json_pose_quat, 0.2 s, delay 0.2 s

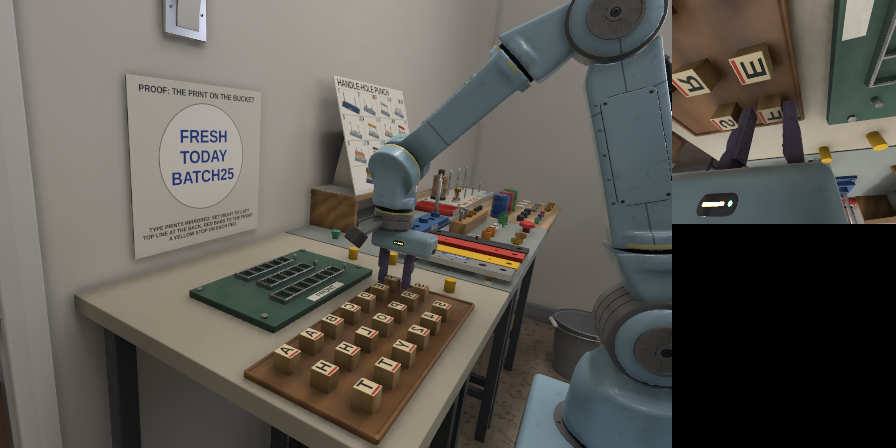R 437 35 30, 1 0 -100, 100 0 1, 32. Camera 170 663 291, 50 -83 -25, -84 -53 8
{"arm": {"position": [0.437, 0.035, 0.030], "rotation": [0.002, 0.707, 0.707, 0.002], "gripper": 0.032}}

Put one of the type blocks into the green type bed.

{"arm": {"position": [0.437, 0.035, 0.032], "gripper": 0.021}}
